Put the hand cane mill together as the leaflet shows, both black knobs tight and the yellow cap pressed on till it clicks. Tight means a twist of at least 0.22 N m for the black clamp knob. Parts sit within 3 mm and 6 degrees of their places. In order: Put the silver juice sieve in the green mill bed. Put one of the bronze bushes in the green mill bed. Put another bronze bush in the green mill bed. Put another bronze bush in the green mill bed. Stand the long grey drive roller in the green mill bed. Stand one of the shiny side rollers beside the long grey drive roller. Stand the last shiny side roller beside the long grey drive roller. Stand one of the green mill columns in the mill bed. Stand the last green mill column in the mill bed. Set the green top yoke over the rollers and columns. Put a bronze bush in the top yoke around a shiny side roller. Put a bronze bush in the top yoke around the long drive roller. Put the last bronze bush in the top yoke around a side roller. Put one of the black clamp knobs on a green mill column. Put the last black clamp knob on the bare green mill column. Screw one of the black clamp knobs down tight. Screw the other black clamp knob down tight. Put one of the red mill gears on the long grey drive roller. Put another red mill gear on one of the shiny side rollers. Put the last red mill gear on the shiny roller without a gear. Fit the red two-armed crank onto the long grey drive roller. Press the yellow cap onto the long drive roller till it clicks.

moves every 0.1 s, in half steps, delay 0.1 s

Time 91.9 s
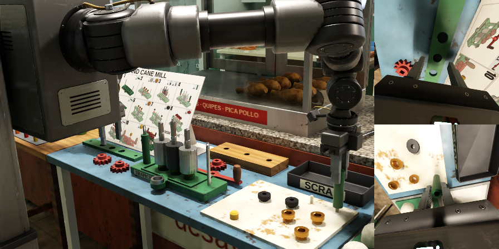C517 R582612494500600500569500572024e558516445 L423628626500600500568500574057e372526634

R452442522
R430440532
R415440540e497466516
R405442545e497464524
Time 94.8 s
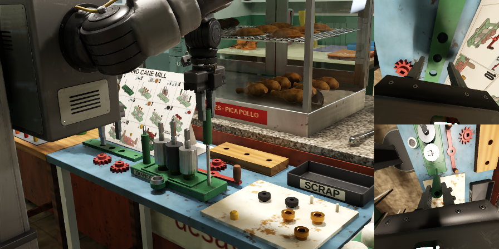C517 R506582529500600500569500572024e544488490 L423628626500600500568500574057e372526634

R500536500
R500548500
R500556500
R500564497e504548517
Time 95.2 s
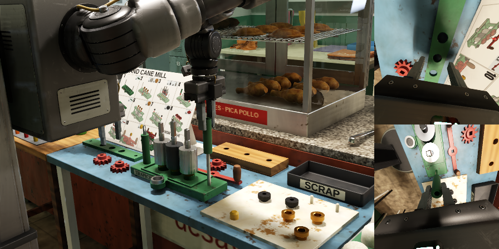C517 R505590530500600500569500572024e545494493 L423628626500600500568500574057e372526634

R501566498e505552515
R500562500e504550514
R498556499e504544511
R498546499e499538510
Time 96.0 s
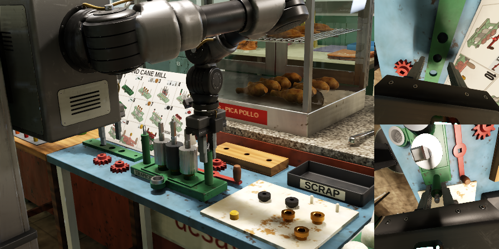C517 R505611529501600500569500572024e546511497 L423628626500600500568500574057e372526634

hold
hold
hold
hold
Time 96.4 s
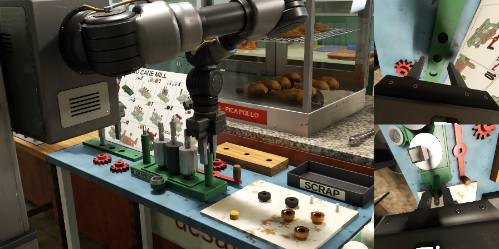C517 R506612529501600500569500572024e546512498 L423628626500600500568500574057e372526634

L500516503
L502530504
L500536503
L502530501
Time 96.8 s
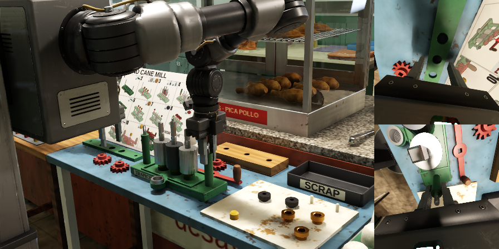C517 R506612529501600500569500572024e546512498 L423631626500600500568500574057e373528634

L500524500
L500516500
hold
hold
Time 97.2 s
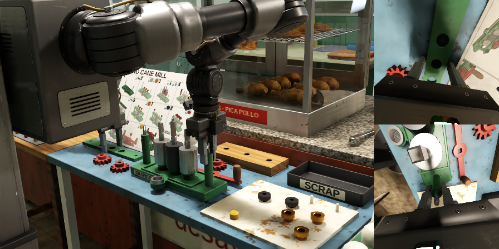C517 R506612529501600500569500572024e546512498 L423636626500600500568500573057e374532634

hold
L500500500500500500460
L500500500500500500460
L500500500500500500460
L502500501500500500460
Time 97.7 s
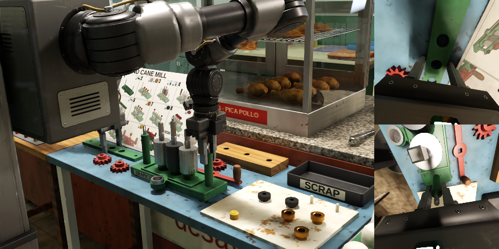C517 R506612529501600500569500572024e546512498 L423636626500600500568500573048e374532634

L502500501500500500490
L502500501500500500490
L502500501500500500490
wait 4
R500498500
hold
hold
hold
R500500500500500500515 L500490500
R500498500500500500510 L500478500
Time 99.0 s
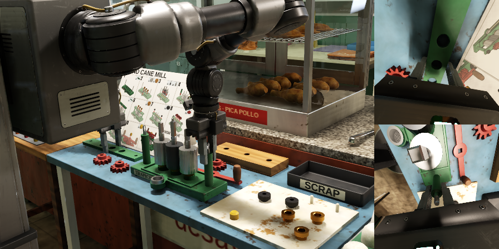C517 R505612529500600500569500572024e546512497 L423636626500600500568500573048e374532634

R500480500 L501456498
R500458497 L504436495
R498434496 L509408487
R502424491 L514392481
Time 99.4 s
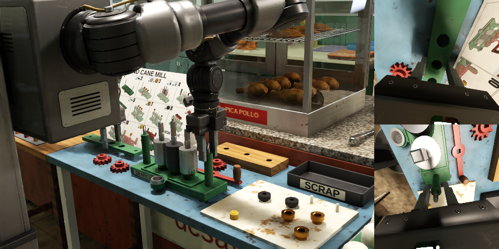C517 R506608530500600500569500572034e546509497 L423630626500600500568501574048e373528634

R525450471 L526386470e510428501
R550490448499500502516 L533392460500502500500e524428497
R570526431 L545396446e542426491
R577540427 L552402437e556422485
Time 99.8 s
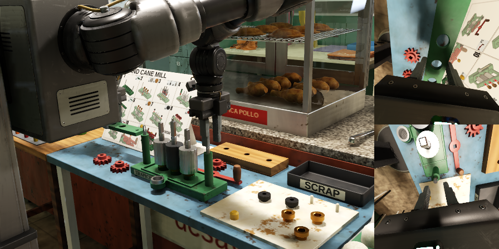C517 R510599525501600500569500572034e549501488 L427610621500600500568500574048e374515634

R574546424 L556414430e565426480
R572544427 L557424425e577420469
R570546429 L560432419e581428465
R572546430501502498500 L564438418500504500500e584442462
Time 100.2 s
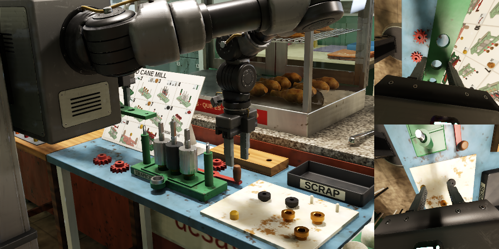C517 R525607511500600499569501572050e556509468 L438593608500600500568500573048e387501631

R572546430e510546397 L569448412e587458459
R572546430 L571454410e589464453
R565542435 L571462410e587472449
R556534442 L570468410e587478443
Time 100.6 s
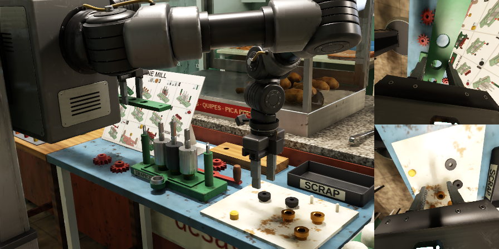C517 R540617497500600500570500572050e558517448 L451584591499600500569500573048e405491622

R544524456 L570476410e588484439
R533516468 L570482407e588488433
R517510480 L570490407500502497500e585496430
R505504491 L569498409e580504427
